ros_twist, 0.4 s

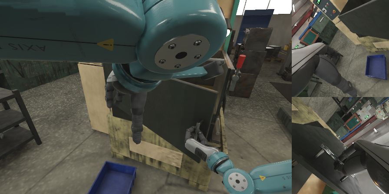R 521 -384 932, 77 -63 6, 63 77 0, 0, tips 15 42 123, 22 49 125, 5 45 123. L 436 -84 1130, 14 10 -99, -98 -15 -15, 96, tips 15 12 123, 21 -106 124, 4 -106 125. Head -22 27. Camera 190 -35 1303, 83 -33 -45, -37 -93 0

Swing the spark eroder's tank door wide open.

right_twist: {linear: {x: -0.059, y: 0.235, z: -0.002}, angular: {x: -0.01, y: -0.02, z: 0.02}}
right_gripper: {position: 0.000}
right_thumb: {thumb_x: 0.000, thumb_y: 0.000, thumb_z: 0.000}
right_index: {index_x: 0.000, index_y: 0.000, index_z: 0.000}
right_middle: {middle_x: 0.000, middle_y: 0.000, middle_z: 0.000}
left_twist: {linear: {x: 0.000, y: 0.000, z: 0.000}, angular: {x: 0.00, y: 0.00, z: 0.00}}
left_gripper: {position: 0.096}
left_thumb: {thumb_x: 0.000, thumb_y: 0.000, thumb_z: 0.000}
left_index: {index_x: 0.000, index_y: 0.000, index_z: 0.000}
left_middle: {middle_x: 0.000, middle_y: 0.000, middle_z: 0.000}
head: {pan: 0.00, tilt: 0.00}
